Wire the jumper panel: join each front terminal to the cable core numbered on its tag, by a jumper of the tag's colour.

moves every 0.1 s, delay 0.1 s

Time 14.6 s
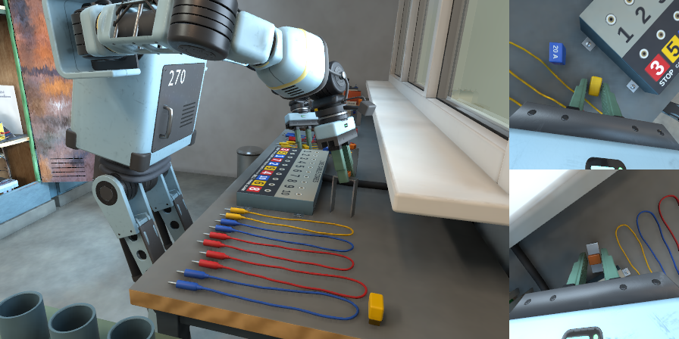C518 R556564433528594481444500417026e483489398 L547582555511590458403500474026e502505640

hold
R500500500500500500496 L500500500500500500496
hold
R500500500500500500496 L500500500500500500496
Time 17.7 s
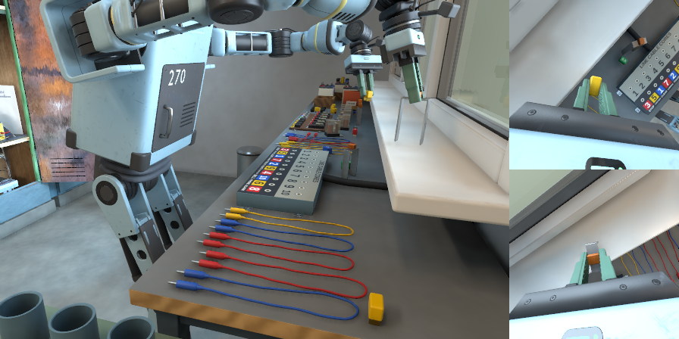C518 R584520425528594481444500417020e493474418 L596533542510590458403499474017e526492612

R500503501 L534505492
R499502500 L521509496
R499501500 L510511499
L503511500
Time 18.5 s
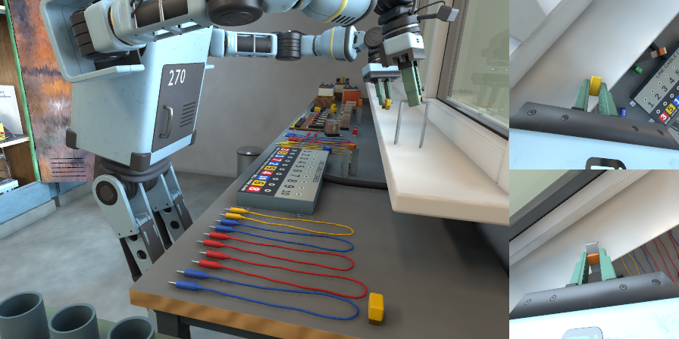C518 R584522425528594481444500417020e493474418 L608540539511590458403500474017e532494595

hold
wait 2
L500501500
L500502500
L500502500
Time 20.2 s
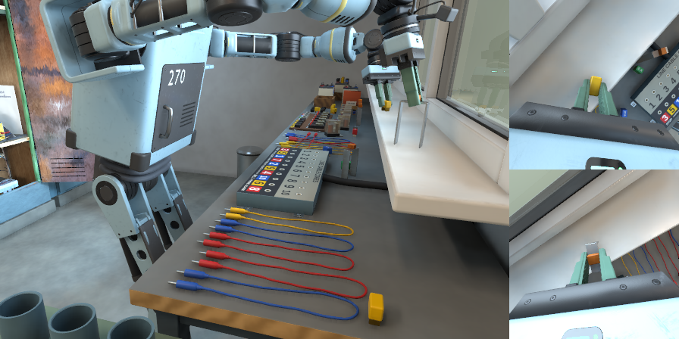C518 R583522425529594481444500417025e493474417 L608541539512590458403500474022e532495596

hold
R500499500
hold
hold
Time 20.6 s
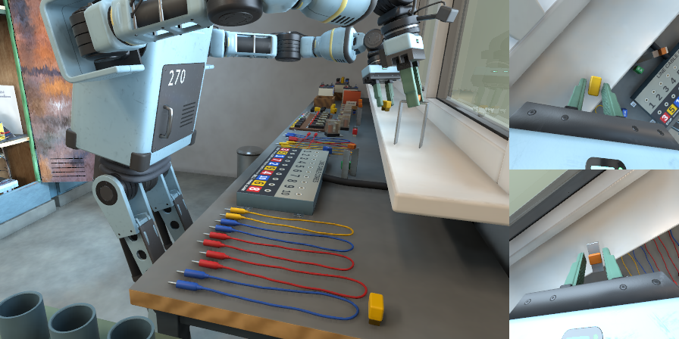C518 R583522425528594481444500417032e493474417 L608541539512590458403500474029e532495596

R499496501 L500497501
R498491501 L499492503e500493502
R497484502 L498485506e499489505
R495480503 L498481507e499489506
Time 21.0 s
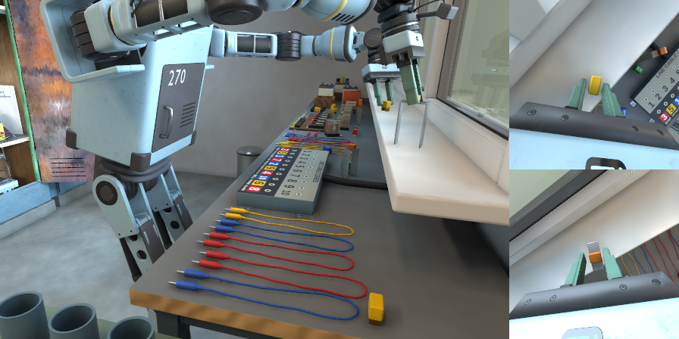C518 R583520426528594481444500417032e493473417 L608539540511590458403500474029e532494596

R495480504 L498481508
R495483504 L497483507
R496488510 L492488507500499501500
R495496517499501500500e499492504 L484496508
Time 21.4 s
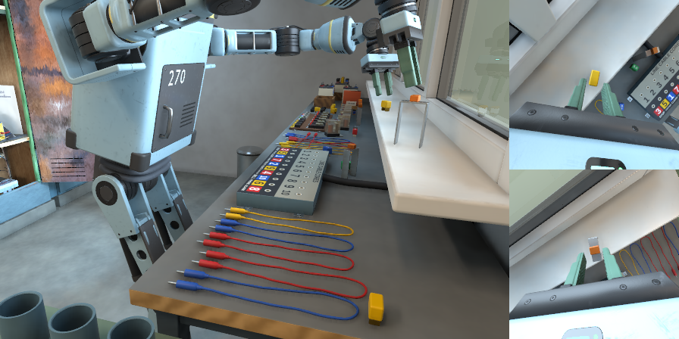C518 R581512427529594481444500417032e492469417 L607531543512590458403500474029e531489599

R494503529498501499500 L475504510501498501500
R493510537498502498500 L468511514501497500500
R492519539498502497500 L464521515501497501500
R492526539498502497500 L464528514501497501500
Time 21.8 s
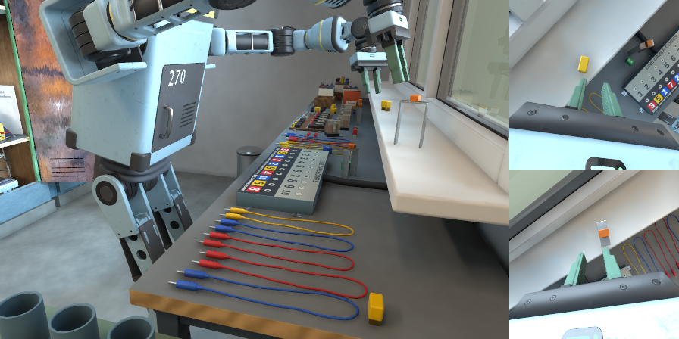C518 R578512439530593479442500418032e492467419 L598532547513590459404500471029e526491612

R492529538498503498500e507506513 L464531513501497501500
R493530538498503498500e508506517 L465532513501497501500
R492529539498502497500e509507518 L466533514501497501500
R492530539498502497500 L467535513501496501512e479506523
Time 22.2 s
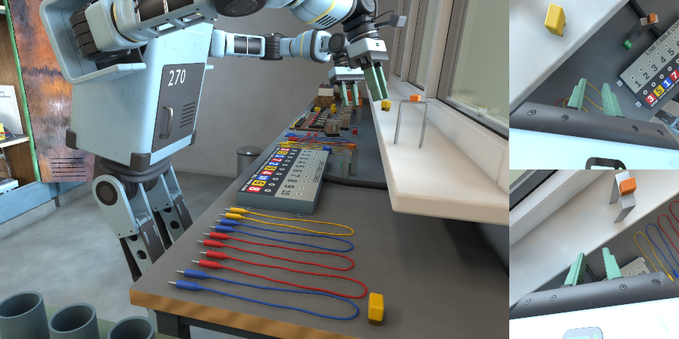C518 R575524455532591475439500421032e495470424 L582544553514591461406500466029e516496627

R492530538498502497500 L469537512502496501500e481505519
R492528538498502497500 L473538511502497501500
R492531538498502498500 L475541510501497501500
R493529538498502498500 L479537509501497501500
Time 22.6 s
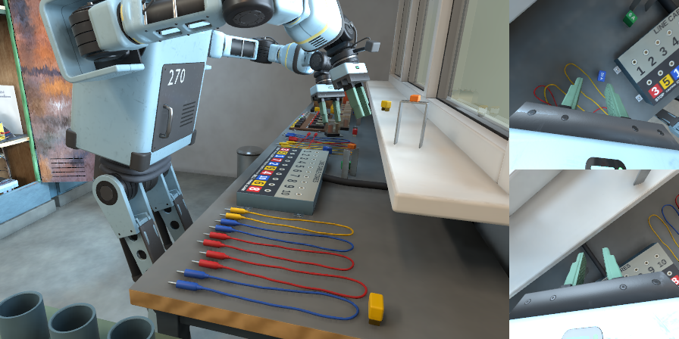C518 R571537472535589471437500423032e499474434 L569560559515592465408500461041e508499635

R492528539498503497500 L485529506501498501500
R492527539498503497540 L490519504
R492522539498502497540e503513537 L495509502500499500500
R492516538498501498540e501510537
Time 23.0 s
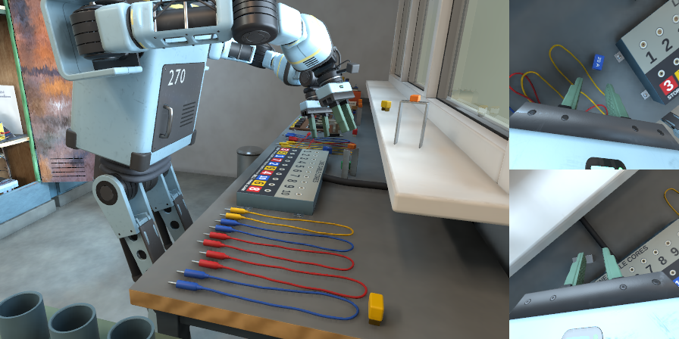C518 R568551491537586466433500426041e502484453 L561573562515593466409500458041e504502638

R494509531499501498500
R496506520
R498502509
hold
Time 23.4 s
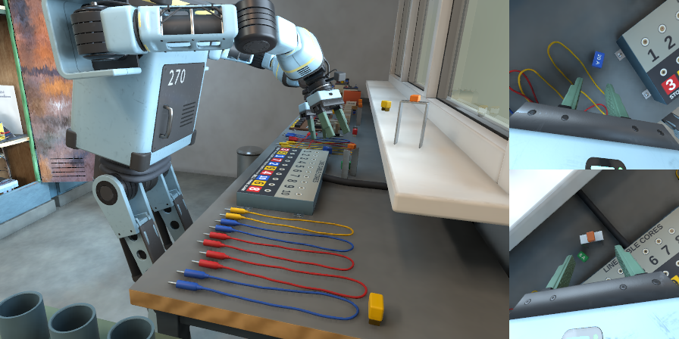C518 R565555503539585464432500426074e502486461 L561573562516593466409500458041e504502638

R500500500500500500500
hold
R501501499500500500496 L501500499500500500496
R506504494 L503501493
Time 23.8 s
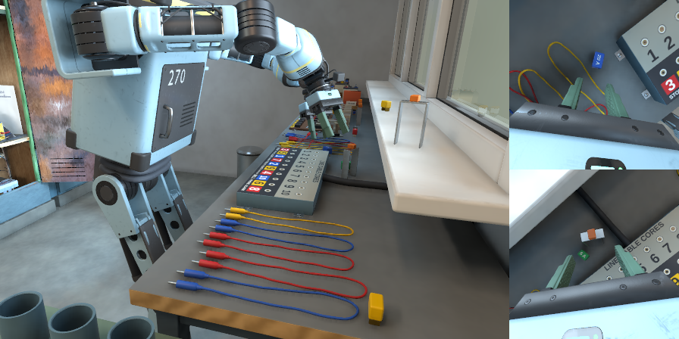C518 R565555503539585465432500427072e502486462 L561573562516593466409500458040e504502638

R511507489 L506503486
R514512486 L510507480
R514516486 L511510478
R512518489 L509514482
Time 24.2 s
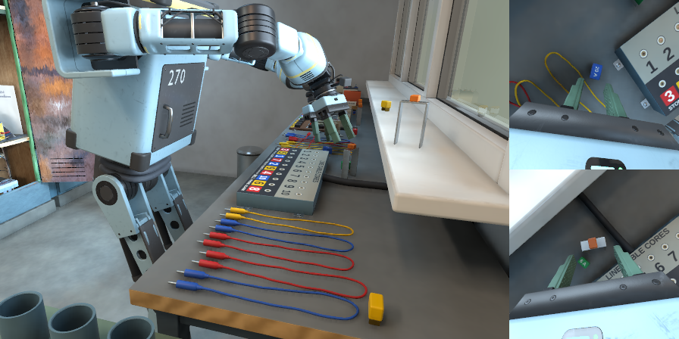C518 R571560498539585464432500427070e502490461 L565576554516593466409500458037e510505632

R510518492500500500497 L505516489500500500497e510505488
R507515494 L503514494
R505511496 L502510496
R502506498 L500506498
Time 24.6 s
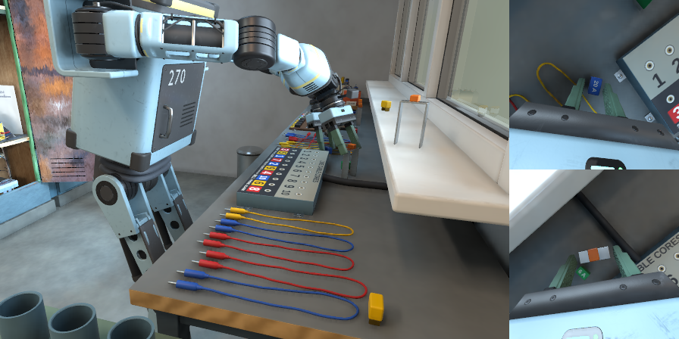C518 R574566495539585464432500427067e502495461 L567581550515593466409499458034e513507629

hold
hold
R500500500500500500496 L500500500500500500496
hold
R500500500500500500496 L501500500500500500496
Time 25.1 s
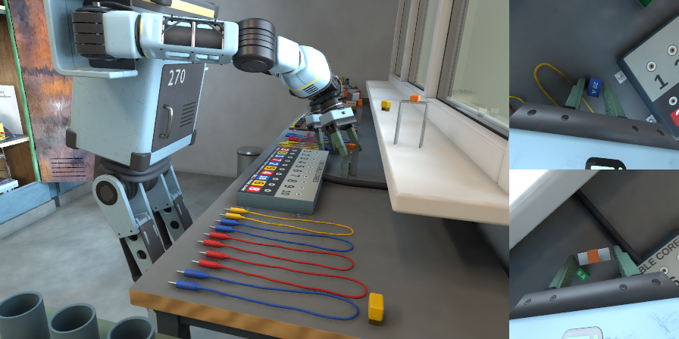C518 R574567494539585464432500427063e502496462 L566583550515593466409499458030e513507628

R500500500500500500496
L500500500500500500496
R500500500500500500496
L500500500500500500496
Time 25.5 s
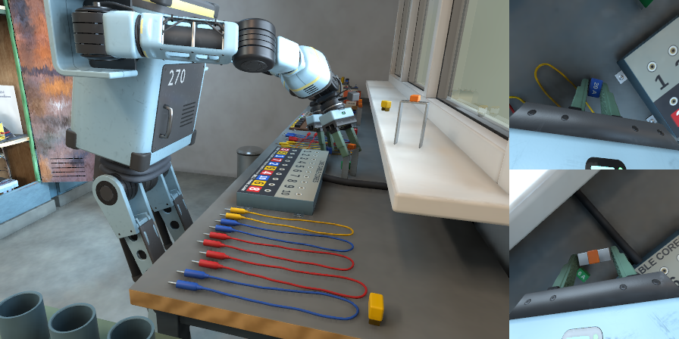C518 R574567494539585464432500427059e502496462 L567582550515593466409499458022e513507628

R500500500500500500496
L500500500500500500496
R500500500500500500496
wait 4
R500495500 L500495500
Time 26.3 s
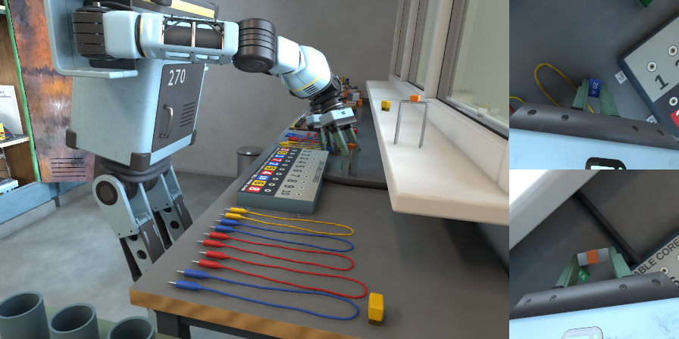C518 R574567494539585464432500427051e502496462 L567583550515593466409499458019e513507628

R500488500 L500489500
R500474500e501481497 L501476500
R500463500e501474496 L501466499
R500455499e500472495 L505459495
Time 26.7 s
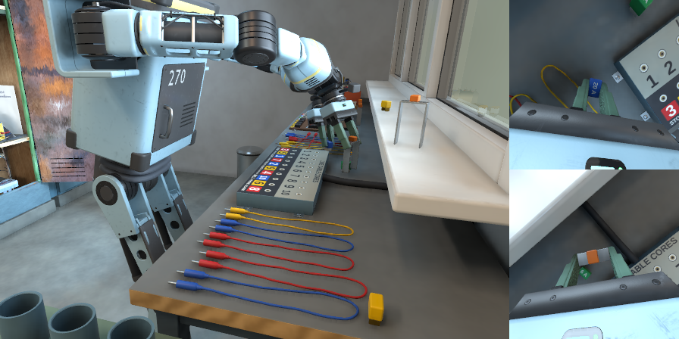C518 R574559495539585464432500427051e502492461 L567575550516593466409500458019e513506629

R500453499e499473495 L510457492
R501450500e497473497 L514455488
R500452500e497475499 L515457488
R500451499e497475500 L516456488
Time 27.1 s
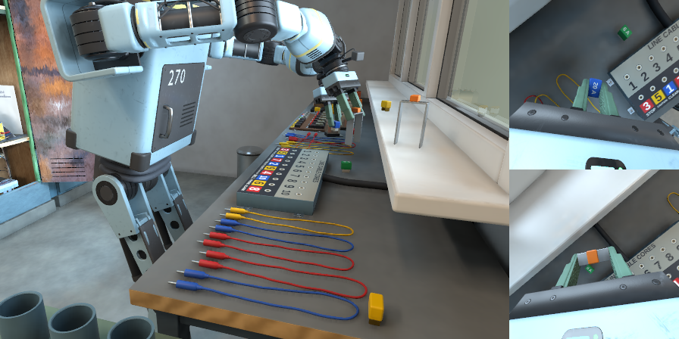C518 R574538495539585464432500427051e502480458 L572556546515593466409500458019e515499627

R501454497e496478499 L517458488
R506462489e497482497 L519460485
R511474479 L522465483
R517489467 L528480479
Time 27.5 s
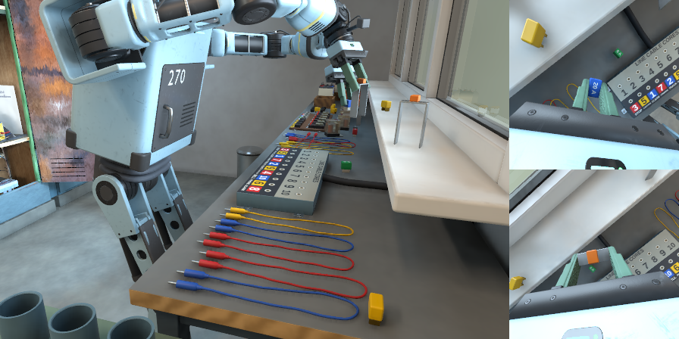C518 R576520491539585464432500427051e500470457 L579539541515593466409499458019e521493621

R522496459 L535491474
R524501455 L539497471500500499500e520496456
R523501456 L539499472e517495453
R520502460 L534501476e514498455
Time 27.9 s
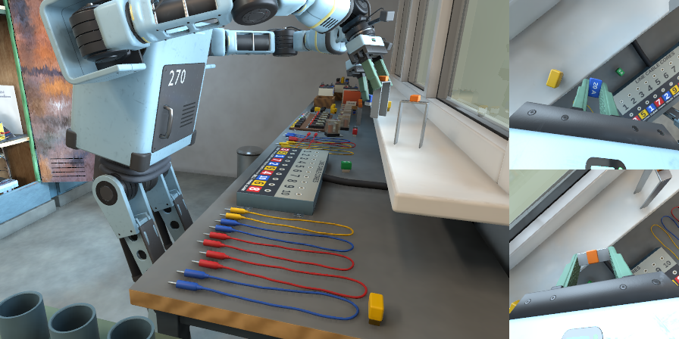C518 R585518474539585464432500427051e500471450 L595535529515593466409499458019e529491605

R517504467 L528504480e510501460
R510509479 L518510488e506504474
R505510491 L509511495
R501510499 L503511500
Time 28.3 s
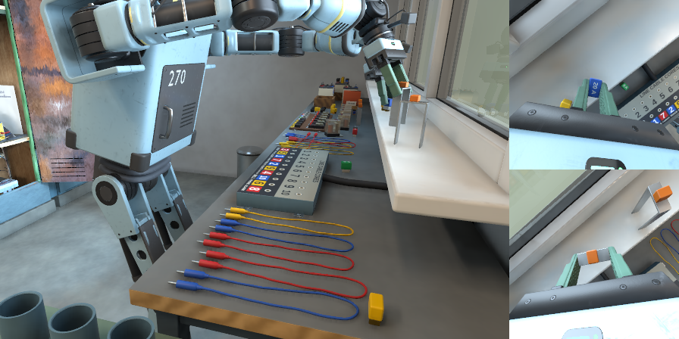C518 R591521461539585464432500427051e501474446 L604538522515593466409499458019e534491588

R500509501 L500510500
R500507500 L500507500
R500505500 L500504500
hold
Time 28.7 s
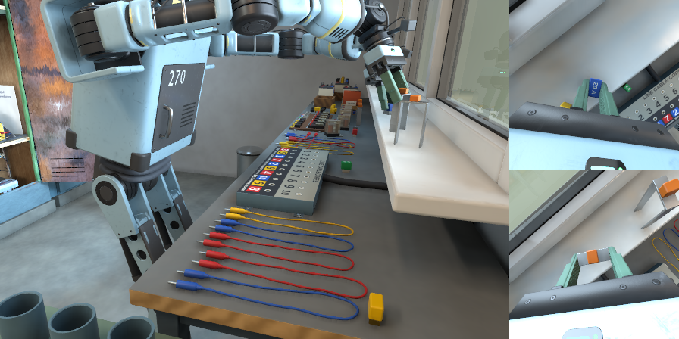C518 R591524461539585464432500427051e501476446 L605541522516593466409500458019e534493587

hold
R500502500500500501490 L500502500500500500490
R500501500500500501512 L500501500500500500512
hold
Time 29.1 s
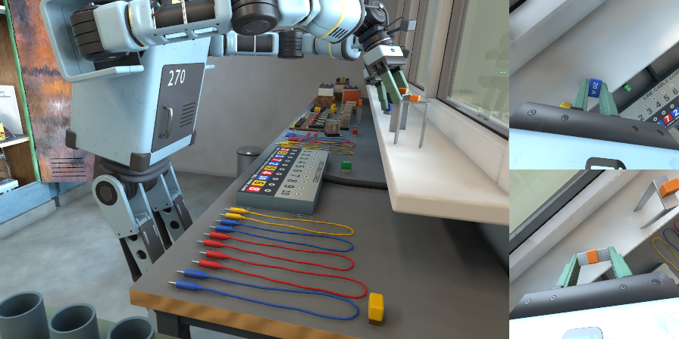C518 R591524461539585464432500427053e501476446 L605541522516593466409500458019e534493587

hold
hold
hold
hold
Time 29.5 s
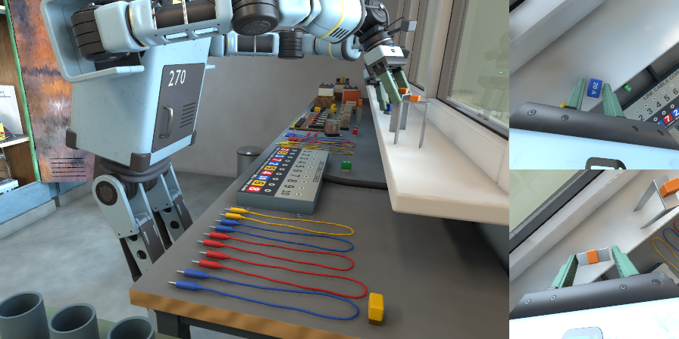C518 R591524461539585464432500427063e501477446 L605541522516593466409500458031e534493588

R500500500 L500500500
R499497501 L500496501
R497492503 L499491502
R494484506 L497484505
R492479508 L496480506
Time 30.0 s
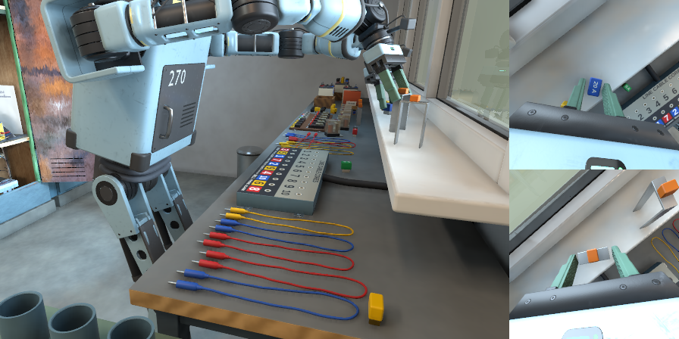C518 R591523462539585464432500427063e501476446 L605539522516593466409500458031e534492588

R491477507e496483500 L497479506
R491480506 L496483504
R489485502501500502500 L492489500500497500500
R485494498503499505500 L485498496501493501500
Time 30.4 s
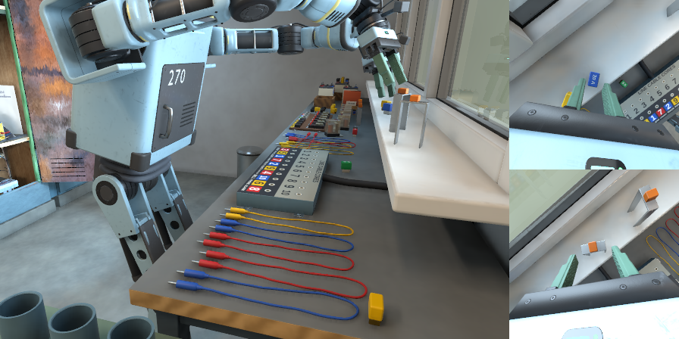C518 R587513465539585464432500427063e499469446 L603530525516593466409500458031e533488591

R475500492505498508500 L478504492501488501500
R464506487507496512500 L472509489500485501500
R458515483508495515500 L470518488500483501500e497502514
R457522483509495516500e489505459 L472525489500482501500e498503509
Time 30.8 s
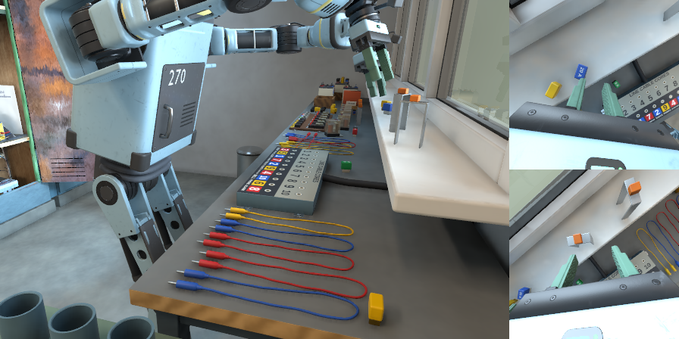C518 R577513462530591471435497424063e497466434 L594531522521593469417500444031e532488597

R457526484509496517500e488509462 L474528489500482501500
R456525484509496517500e488512464 L474527490500482501500
R455528484510495518500e487518464 L473530490501482501500
R456527484510495517500e486518467 L473529489501482501510
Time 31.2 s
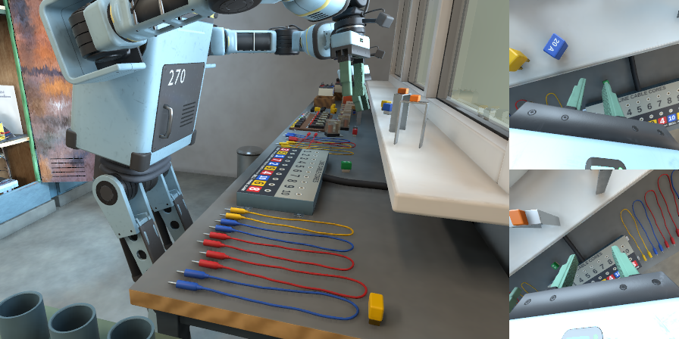C518 R558523455509598484442493419063e492470417 L582542517527593476435500424031e531490599

R457526484509495517500e485517470 L475528489500482501500
R456527484509495517500 L476531491500482501500
R456527484510495517500 L478534492500482501500
R457524484510495517500 L481533492500482500500
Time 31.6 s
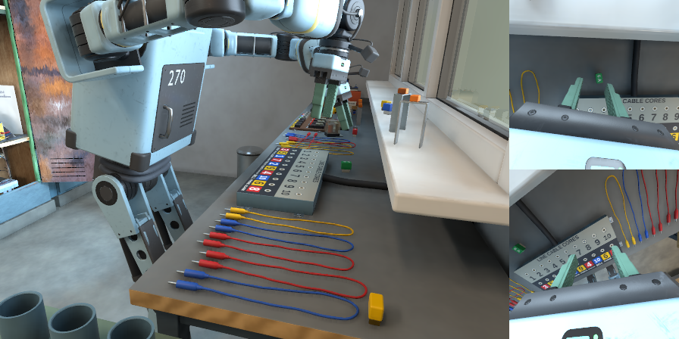C518 R539535448485599498450491414063e486478403 L571555513532594485458500409041e532495595

R457525484509495517500 L482533493501483501500
R457526484509495517500 L483532494501484501500
R457525485509495516500e483518482 L488523495500488500500
R458526485509495516489 L492515497500492500500
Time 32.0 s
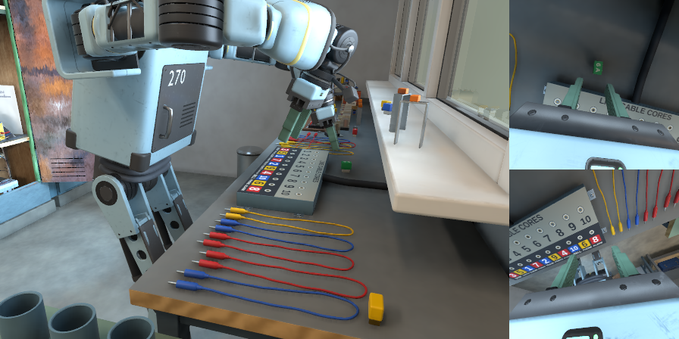C518 R520545441462592510459492409063e478488393 L563569509534594494482500402041e533503589

R462529486509496517500 L496507499
R466534488509496517500
R471537490509495516500 L500500500500500500500
R476537491508495514500
